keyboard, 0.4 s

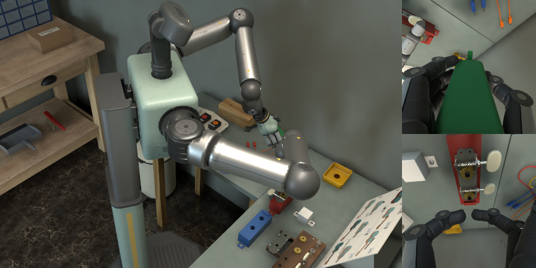R 372 1226 1127, 24 93 27, -75 0 66, 7, tips 0 -14 129, 23 100 132, 0 11 131, -23 100 131. L 338 1120 1267, 56 81 16, 6 -24 97, 36, tips 0 27 144, 23 -24 146, 0 -27 146, -23 -24 146. Base. Camera 1346, 1 66 75, 100 -2 0

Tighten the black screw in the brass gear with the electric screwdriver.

R> a6 r28 s5 i14 l12 x7 thumb 0 4 0 middle 0 -6 0 L> d19 r7 s26 k9 q17 j9 x15
